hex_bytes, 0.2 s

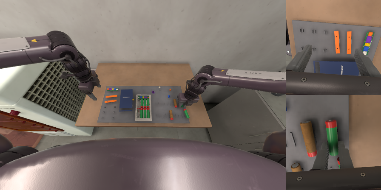R 273 596 289, 0 100 -1, 100 0 -1, 17. L -269 464 308, 0 100 0, 2 0 100, 80. Base. Head 0 58. Camera 622, 0 85 53, 100 0 0

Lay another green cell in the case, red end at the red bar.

8008017D4800800800E45800800800800800800458800800800800800
